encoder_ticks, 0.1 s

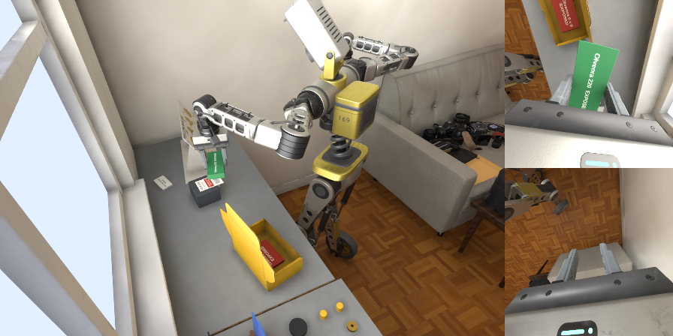R joints 94 118 -75 138 102 -103 -41, 195 -410 299, 0 0 -100, 89 -46 0, 40. L joints 68 126 -55 112 106 -102 127, 170 542 361, -4 4 -100, 69 73 0, 55. Torso joints 466. Base. Camera -516 1068 1000, 55 -56 -62, -76 -65 -8
3113,3387,1193,3620,3213,871,1582,40,2824,3486,1420,3320,3253,883,3494,55,466,0,0,2048

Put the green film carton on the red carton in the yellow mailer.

3112,3386,1191,3617,3212,873,1581,40,2821,3483,1424,3321,3253,881,3498,51,466,-39,-2,2114
